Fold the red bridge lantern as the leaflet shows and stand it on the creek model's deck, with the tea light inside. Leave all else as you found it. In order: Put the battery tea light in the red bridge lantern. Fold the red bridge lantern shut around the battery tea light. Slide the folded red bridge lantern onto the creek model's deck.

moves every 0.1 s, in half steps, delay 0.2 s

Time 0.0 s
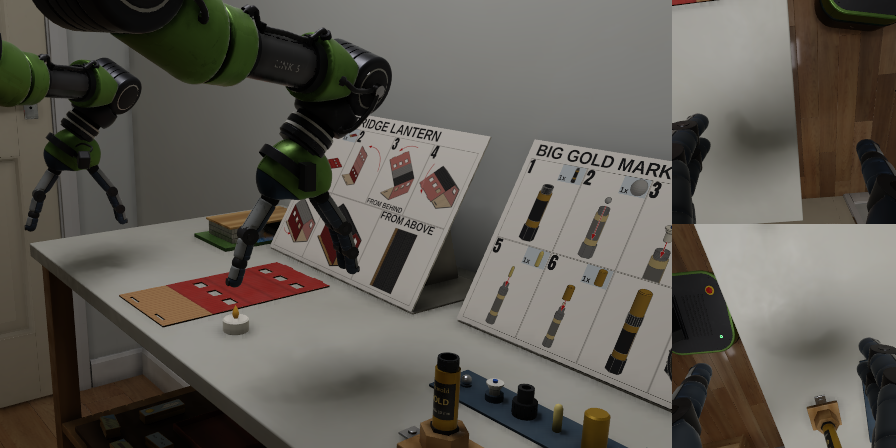C515 R490573468500600500589500546126t500425646i512574647m488574647e455491411 L390585568500600500411500454126t500575645i512426647m488426647e377509496

R498498496 L500498498
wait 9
Rt500508503i500496502m500496502
Rt500537510i500481507m500481507
Rt500570507i500458510m500458510
Rt500592491i500446508m500446508
Rt500585475i500450502m500450502
Ri500468499m500468499
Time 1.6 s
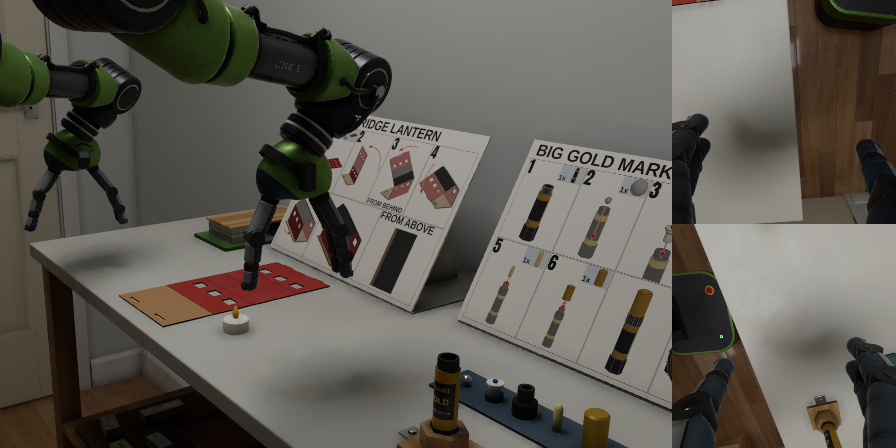C515 R490573468500600500589500546104t500444652i512565651m488565651e455491411 L390585568500600500411500454126t500575645i512426647m488426647e377509496

Rt500526483
Rt500516489
Rt500517488 Lt500499500i500501500m500501500
R504498500508494500500t500515488i500486499m500486499 L516500501508494498500t500491500i500509500m500509500
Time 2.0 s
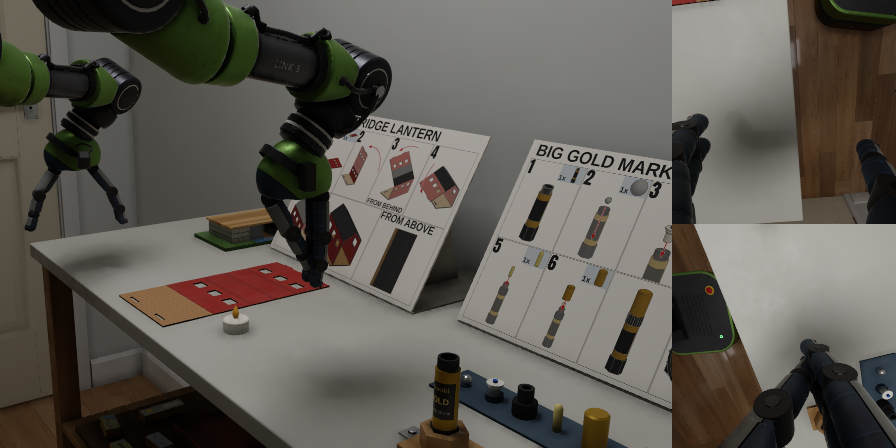C515 R490573469500600500589500546000t500522643i512524658m488524658e455491411 L390585568500600500411500454126t500575645i512426647m488426647e377509496

R514498503518484501500t500516487i500487499m500487499 L544502508520484493500t500488500i500512500m500512500
R524498507534470502500t500515488i500488499m500488499 L583506511535468486500t500489500i500511500m500511500
R535498510548456503500t500517486i500491499m500491499 L619506513547452477500t500489500i500511500m500511500
R538494508556446501500t500519484i500491499m500491499 L643502506550438471500t500489500i500511500m500511500
R536486502558440499500t500519484 L650496496546428467500t500489500i500511500m500511500
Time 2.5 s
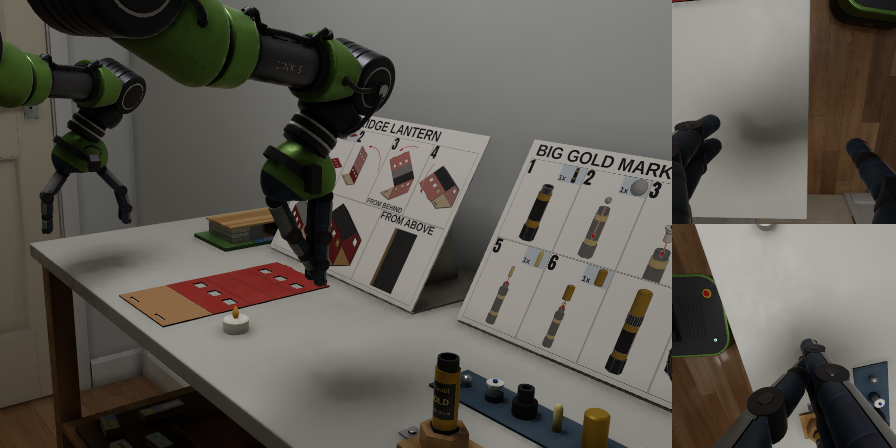C515 R492573470499600508585497552000t500520644i512524658m488524658e455493409 L396586569503600509415507448110t500564646i512437647m488437647e378510495

R532478494558438497500t500520482 L647492480538422464500t500489500i500511500m500511500
R525472487556434495500 L638490464530418462500t500489498i500511497m500511497
R519468477554432491500t500515486i500492499m500492499 L629488447520416461500t500489494i500511493m500511493
R516468467551430489500 L622488429508414462500t500488489i500512488m500512488
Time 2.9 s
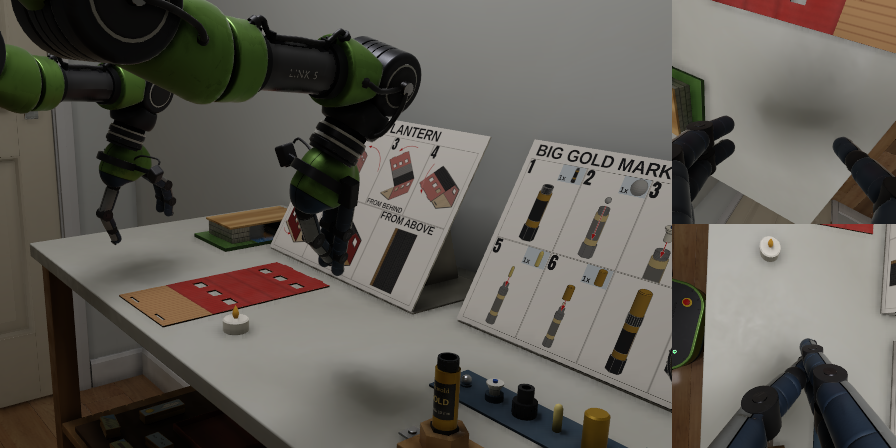C515 R498571471492592537566477572000t500520643i512524658m488524658e455497402 L420586570510592537442535427085t500552646i512450647m488450647e381511489

R512470457549428485500 L613490410498412462500t500495493i500505493m500505493
R509474449545428483500t500517485 L606490394488412463500t500496493i500504493m500504493
R505478440541426482500 L597492378478414467500t500499500i500500499m500500499
R502476430539426480500i500495500m500495500 L593492365468416470500t500494499i500504499m500504499
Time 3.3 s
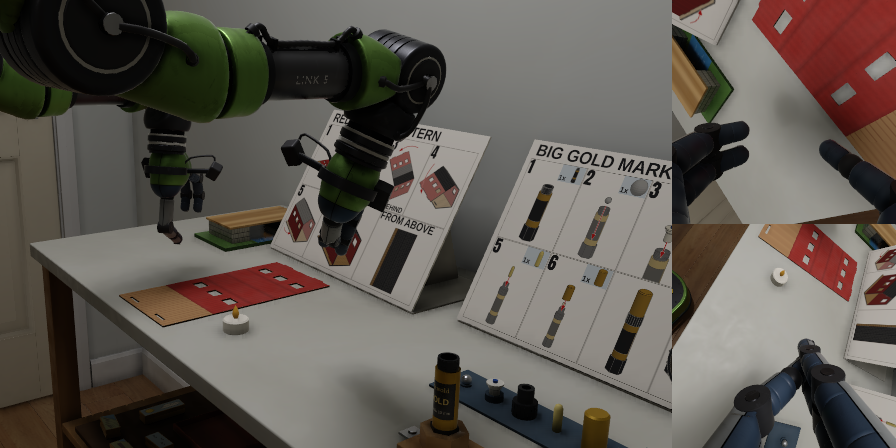C515 R501566468478579557533451580000t500518643i512521658m488521658e454502393 L440584560507587548490549413057t500538637i512464637m488464637e383513482

R495472416535424478500 L584492353460420474500t500497497i500502498m500502498
R489464406531422474500t500517485 L577490345453424477500t500495498i500504499m500504499
R484456399527424474500t500516485i500495500m500495500 L570486348451432483500t500493497i500506498m500506498
R480452397523428475500i500497500m500497500 L560484354451440487500t500502500i500499500m500499500
